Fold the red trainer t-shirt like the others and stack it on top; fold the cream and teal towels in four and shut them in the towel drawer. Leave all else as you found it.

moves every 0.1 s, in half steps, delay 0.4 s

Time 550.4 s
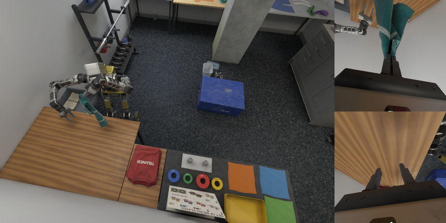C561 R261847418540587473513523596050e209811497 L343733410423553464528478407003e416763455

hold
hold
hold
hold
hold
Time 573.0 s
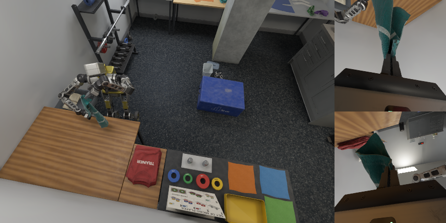C561 R331836421597514480520501598004e222828479 L350736408421551466527480406003e421768455

R456458497501506520500 L541532489503504507500
R459456496502504518500 L537538489502504504500
R462452496500504517500 L532544488502506504500
R466446494499504516500 L529550486504506505500
R468444493500504514500 L528554487503506507500
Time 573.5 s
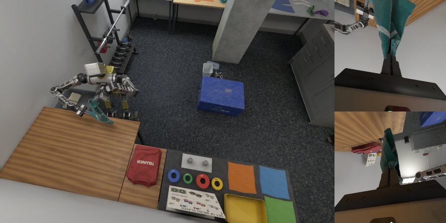C561 R319826421592531476525503597004e216813482 L361742405417548471523482404003e428775455

R468444493500506514500 L527554489503506507500
R468444493499506516500 L524556490504506505500
R468442493499504516500 L525556488504506505500
R470442494500504514500 L525558488501506506500
R470444494500504514500 L525558488501506506500
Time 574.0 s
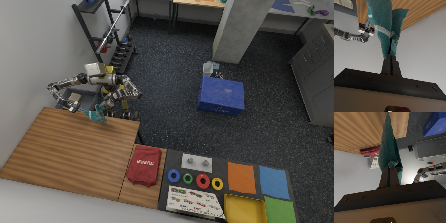C561 R309812419585545473528506596004e213803485 L370756402414544476519485403003e435786456

R471444493500504517500 L522558488504506505500
R477442492500506517500e513460485 L517558490504506505500
R483442489500506514500 L514558490503506507500
R493442488497506512500 L506558492503506507500
R503444485495506511500 L497560493503508507500
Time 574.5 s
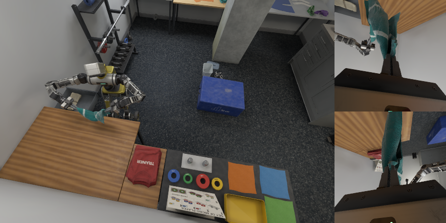C561 R300795417575558469531511594004e215794483 L377773398410540482514488402003e441800459

R510444482495506511500 L492560494503510507500
R515442481495506511500 L489560495504508508500
R519442482495506511500 L486560496504508508500
R519444482493508510500 L483562496503508507500
R519444482493508510500 L483562496503508507500
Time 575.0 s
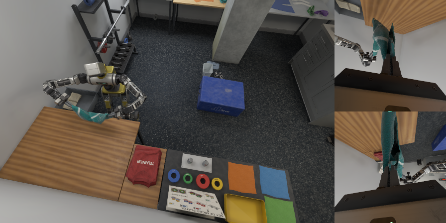C561 R299779414566566463534517592004e221784476 L378789396407535489508491401003e443810461

R519442482495506511500 L483560496504508508500
R521442480495506511500e548446486 L484560494503508509500
R522446481493506510500 L482558495502508508500
R524448482493508510500 L481556497503508507500
R528452480495508511500 L479552498503508507500
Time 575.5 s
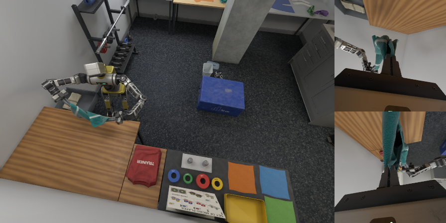C561 R303765409557570457537524589004e229774471 L374804395404529496502494400003e441818461

R534456482496506509500 L477550499503508507500
R538460482496504507500 L474544499503508507500
R541466482494502506500 L471540500503508507500
R546470482494502506500 L468538500504508505500
R548472482495504504500 L468536500504508505500
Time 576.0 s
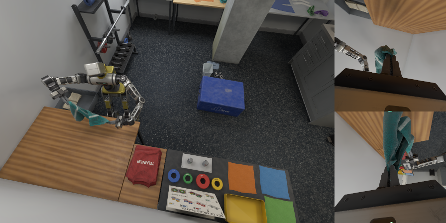C561 R311750404546574450540533586004e246759467 L368820394402521504495497400003e436828460

R548472482495504504500 L467534502503506507500
R547472484494504506500 L467534502503506507500
R547470484496504507500 L468534500503506507500
R548470482497504505500 L468534500503508507500
R546474482495502504500 L470532502501508506500
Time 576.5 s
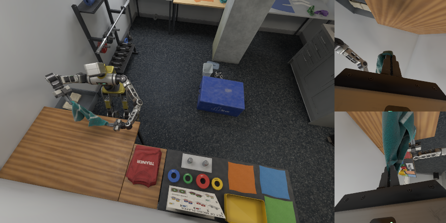C561 R323742399541574446541538583004e264751465 L360831394402514512488499401003e429833458

R527484489 L482520502501504503500
hold
R497494501
hold
hold
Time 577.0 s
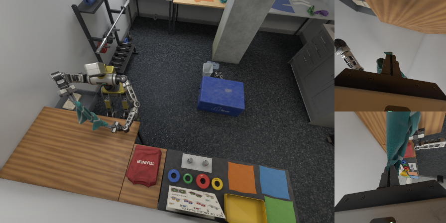C561 R335736395537574443540542581004e286747467 L352838394402508517483500402003e421837455

hold
hold
hold
R500498500
hold
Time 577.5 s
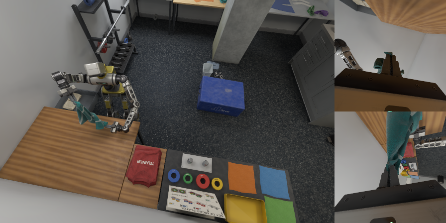C561 R335735395537574443540543581004e286747467 L352838394402508517483500401003e421837456

hold
hold
hold
hold
hold
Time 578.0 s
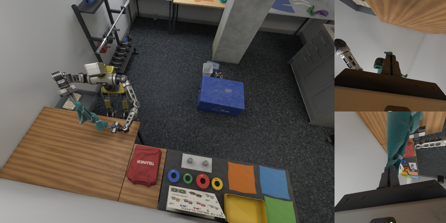C561 R335735395537573443540543581004e286747467 L352838394402508517483500401003e421837456

hold
hold
hold
hold
hold
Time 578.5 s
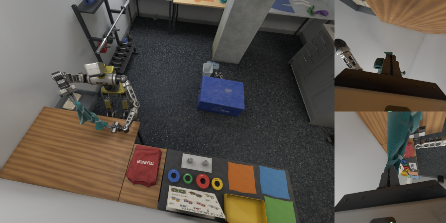C561 R335735395537574443540543581004e286747467 L352838394402508517483500401003e421837456

hold
hold
L506508499499500497517
L514512497501500496540
L529514496501500498534
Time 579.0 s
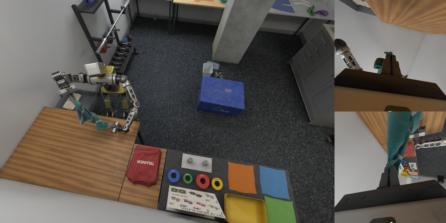C561 R335735395537574443540542581004e286747467 L352838394402508517483500401003e421837456

L542510492500500500507
L550508490
L554504491500500500503
L557502490
L557500490498500499503
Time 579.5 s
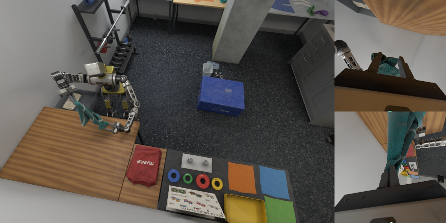C561 R335735395537573443541543581004e286747467 L356841394402509517483500401049e422837456

L556500492
L552500491
L531502494
L508502498
L500500500
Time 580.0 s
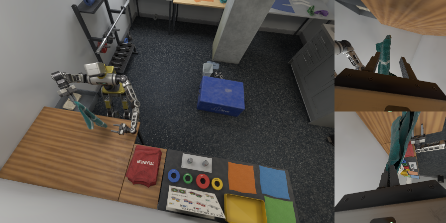C561 R335735395537573443541543581004e286747467 L373842391402509517483500401055e423831453

hold
hold
hold
hold
hold
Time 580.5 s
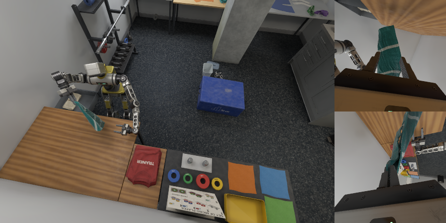C561 R335735395537573443541542581004e286747467 L377842390402510517483500401055e422829452

hold
hold
hold
hold
hold
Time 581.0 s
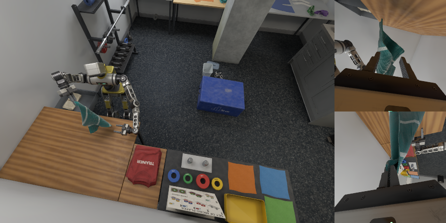C561 R335735395537573443541542581004e286747467 L377842390402510517483500401055e422829452

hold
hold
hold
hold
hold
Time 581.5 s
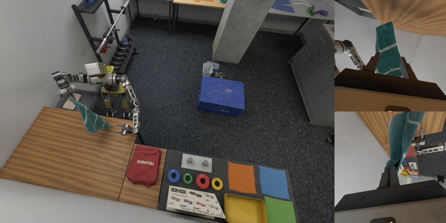C561 R335735395537573443541543581004e286747467 L377842390402510517483500401055e422829452

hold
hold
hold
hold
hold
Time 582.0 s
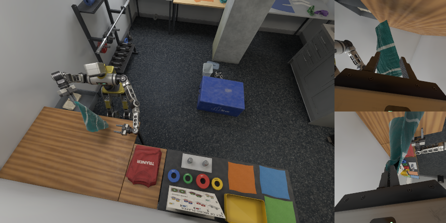C561 R335735395537573443541543581004e286747467 L377842390402510517483500401055e422829452

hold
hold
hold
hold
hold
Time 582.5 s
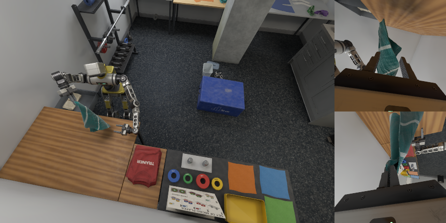C561 R335735395537573443541543581004e286747467 L377842390402510517483500401055e422829452

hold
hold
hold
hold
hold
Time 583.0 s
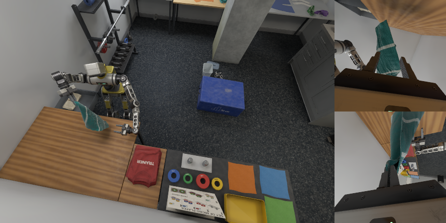C561 R335735395537573443541543581004e286747467 L377842390402510517483500401055e422829452

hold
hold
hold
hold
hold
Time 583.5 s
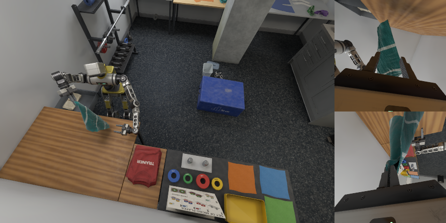C561 R335735395537573443541543581004e286747467 L377842390402510517483500401055e422829452

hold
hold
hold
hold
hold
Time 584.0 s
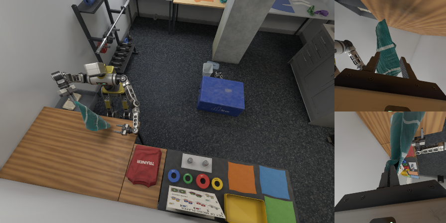C561 R335735395537573443541543581004e286747467 L377842390402510517483500401055e422829452

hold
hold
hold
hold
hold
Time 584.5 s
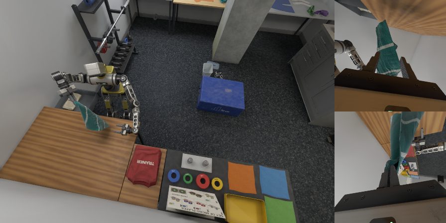C561 R335735395537573443541543581004e286747467 L377842390402510517483500401055e422829452

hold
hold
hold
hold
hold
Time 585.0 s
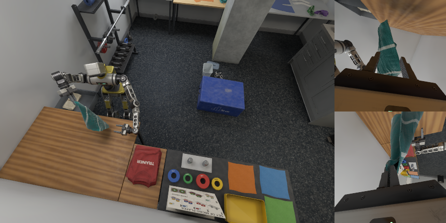C561 R335735395537573443541543581004e286747467 L377842390402510517483500401055e422829452

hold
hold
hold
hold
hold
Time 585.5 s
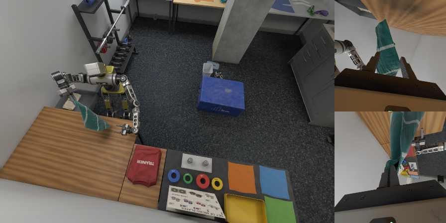C561 R335735395537573443541543581004e286747467 L377842390402510517483500401055e422829452

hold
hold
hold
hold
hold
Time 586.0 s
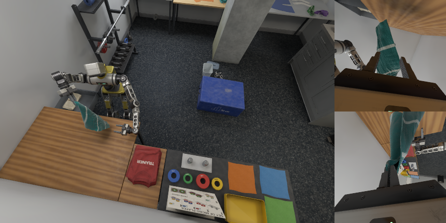C561 R335735395537573443541543581004e286747467 L377842390402510517483500401055e422829452

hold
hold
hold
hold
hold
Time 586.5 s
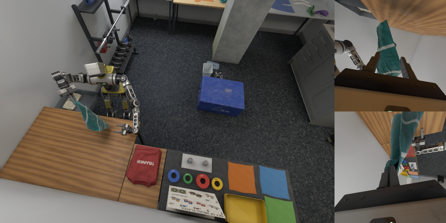C561 R335735395537573443541543581004e286747467 L377842390402510517483500401055e422829452

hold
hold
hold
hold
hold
